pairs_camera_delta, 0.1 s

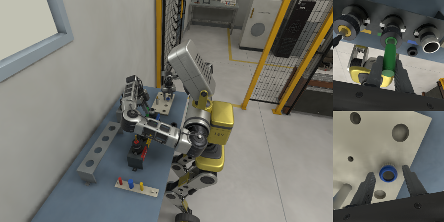R 13 -109 1548, -3 75 66, 96 -17 24, 51. L -116 -3 1118, 33 76 55, 23 -63 74, 21. Base. Camera 980, 3 -75 -66

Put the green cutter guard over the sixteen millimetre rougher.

R: position x=+0 y=+0 z=+0 | L: position x=-1 y=+11 z=+10 rotation rx=+0.1 ry=-0.1 rz=+0.1 grip=-11 | base forward=+0 left=+0 turn_left=+0.0
